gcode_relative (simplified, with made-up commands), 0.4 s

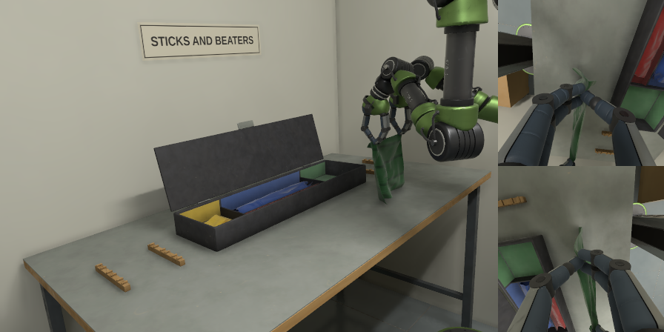R 400 -146 1029, 1 0 -100, -100 6 0, 0, tips 0 -5 145, 12 4 146, -12 5 147. L 390 53 1030, 0 0 -100, 100 9 0, 0, tips 0 8 145, 12 -2 145, -12 -4 147. Base. Camera -291 1261 1295, 72 -65 -24, -68 -72 -8

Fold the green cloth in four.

T1 G91 G1 X-11.5 Y16.1 Z23.7 A-0.1 B0.4 C0.5 S0.0
T2 G91 G1 X-5.7 Y16.9 Z24.1 A-0.1 B0.0 C-1.2 S0.0
